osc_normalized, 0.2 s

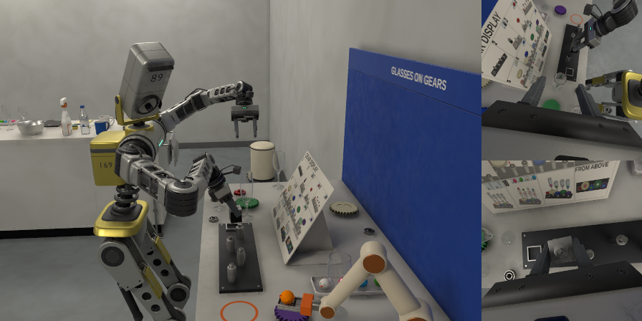R 384 -152 137, 50 7 -87, 15 -99 1, 40. L 431 126 338, 2 -67 -74, -100 -3 -1, 60. Base. Camera 383 -1530 769, 1 95 -31, 100 -2 -2

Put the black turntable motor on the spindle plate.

[-0.115, 0.252, -0.047, 0.003, 0.001, -0.061, 0.99, -0.001, 0.004, -0.001, 0.000, 0.000, 0.000, -0.09, 0.000, 0.000, 0.000]
